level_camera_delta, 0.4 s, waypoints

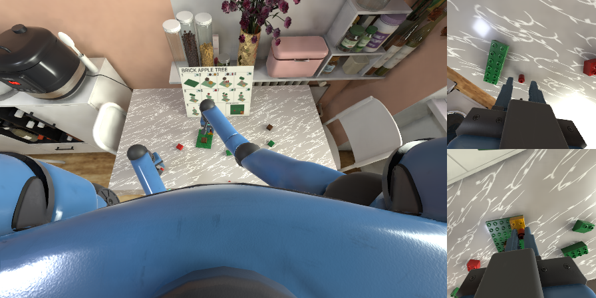R -76 804 457, 0 100 0, 99 0 -12, 15. L -360 807 224, 0 100 0, 80 0 60, 36. Base. Camera 857, 0 92 38, 100 0 0

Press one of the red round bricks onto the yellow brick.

R502504502500500500485 L500499500500500499500 B500500500
